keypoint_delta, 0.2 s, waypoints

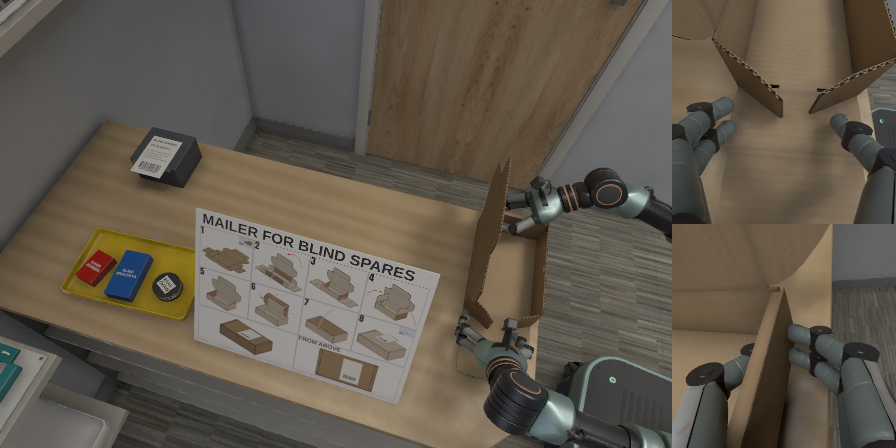R 374 877 568, -86 52 -2, 8 17 98, 5, tips 0 -12 143, 12 11 145, -12 10 144. L 319 870 300, 19 69 69, 96 1 -27, 85, tips 0 51 145, 12 -52 147, -12 -52 147. Base. Camera 905, 1 84 53, 100 -1 0

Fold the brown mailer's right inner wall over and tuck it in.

R503510499498494506496492496t500514494i500488495m500489496 L500501500489499503509499497t500494500i500506500m500505500 B500500500
